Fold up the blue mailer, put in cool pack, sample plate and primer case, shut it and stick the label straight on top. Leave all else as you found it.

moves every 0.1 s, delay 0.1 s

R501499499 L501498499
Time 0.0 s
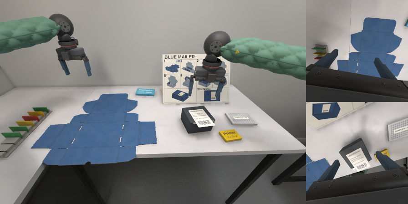C535 R557578375500600500599500489110e664539310 L403565406500600500599500489110e327528306 E506534

R501497499 L501496499
R501492499e498495503 L501491499e503493506
R501484499e498487503 L501484498e503485505
R501477498e498481503 L501476498e504478505
R501473498e497481504 L501472498e504478506
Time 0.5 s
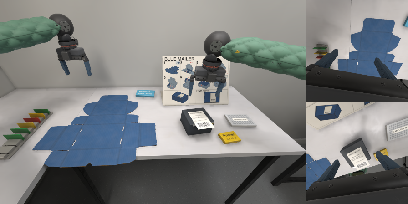C535 R557577375500600500599500489110e664540310 L403565406500600500599500490110e327529306 E506534

R500472499e497479504 L501472499e504477507
R500473499e497478504 L501473499e504476506
R501478499e498481503 L500477499e504478506
R501479499e498482503 L500478499e504480506
R501481499e498483503 L501480499e504481506
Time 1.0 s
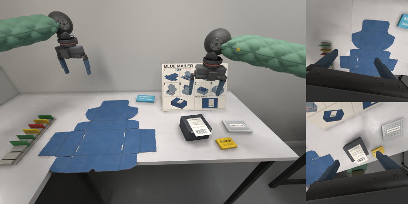C535 R557576375500600500599500489110e664540310 L403564406500600500599500489110e327528306 E506534

R501481499e498485504 L501481499e504482506
R501481499e498485504 L501480498e503481506
R501477499e497481504 L501476498e504478506
R501477498e497481503 L501477499e504479506
R501480498e497484504 L501480499e504482507
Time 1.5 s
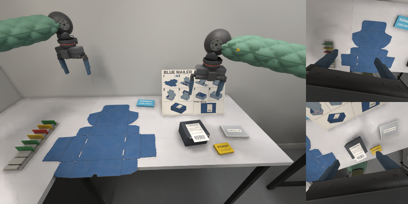C535 R557575374500600500599500489110e664538310 L403563406500600500599500489110e327527305 E506534

R501484499e498485504 L501484499e503482506
R501489499e498488504 L501488499e503484506
hold
hold
hold
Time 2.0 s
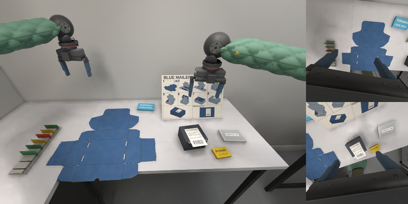C535 R557578374500600500599500489110e665540310 L402566406500600500599500490110e327528306 E506534

hold
hold
B498500502
B490501512
R500498498 B476503528
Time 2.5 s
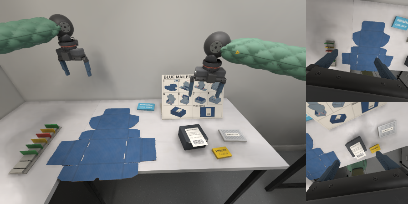C535 R557578374500600500599500489110e665540309 L403566406500600500599500489110e327528306 E506534

B462504544
B451504558
B443502568
B438503573
B440504570
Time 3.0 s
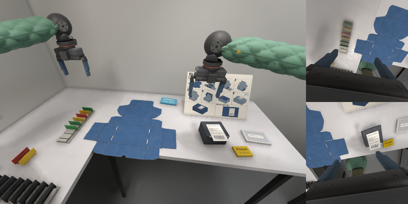C535 R557577373501600500599499489110e666539309 L402565405500600500599500490110e327528304 E506534

L506499503 B444505566
B451504559
B462504547
B476503530
B490502513
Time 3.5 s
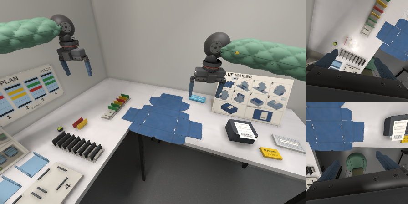C535 R558578375500600500599500489110e667540311 L403566407500600500599500489110e329528311 E506534

B499504504
B505507500
B504506499
hold
hold
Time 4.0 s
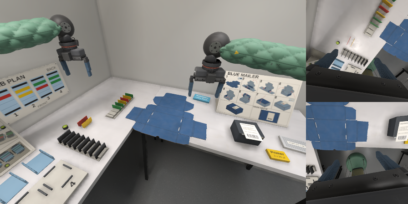C535 R557578374500600499599500489110e665540308 L402567406500600500599500490110e327528304 E506534

hold
hold
hold
hold
hold
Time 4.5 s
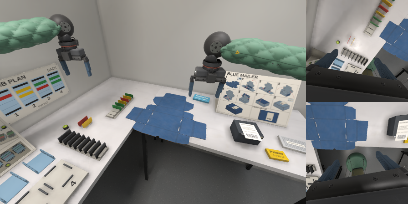C535 R557578375500600500599500489110e664540310 L403566406500600500599500489110e326528306 E506534

hold
hold
hold
hold
R500500499
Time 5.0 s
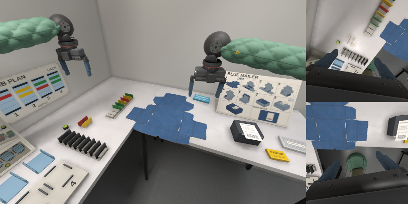C535 R557578374500600500599500489110e664540310 L403566406500600500599500489110e327528306 E506534

R498500498499501501500
R495501497498502503500
R493501495497502505500e498503503
R491502494496503506500e497503504
R489502493495504507500e497502504
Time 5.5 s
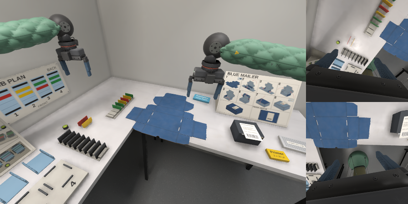C535 R554579373494600496599505486110e664540310 L403566406500600500599500490110e327528305 E506534

R486503492494505509500e496505505
R483502491493506510500e498507504
R481501490491508512500e496507505
R478500489489509513500e496505505
R476499489488510514500e496506505
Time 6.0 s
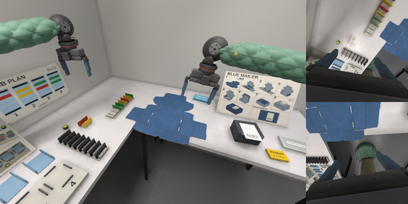C535 R546581369478596485595518475110e664541310 L403566406500600500599500489110e327528305 E506534

R474496489487511514500e497507505
R474494490486512515500e497510505
R472491491483514516500e497510505
R471489492481516516500e497510505
R471485495479517516500e497509505
